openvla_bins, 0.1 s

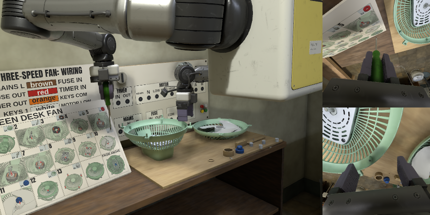R 103 34 1130, 5 98 21, 35 -22 91, 82. L -190 -43 948, 6 98 20, 100 -8 6, 19. Base. Camera 431, -6 -98 -20

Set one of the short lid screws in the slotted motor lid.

143 126 131 126 96 121 206 128 128 128 128 128 128 32 128 128 128
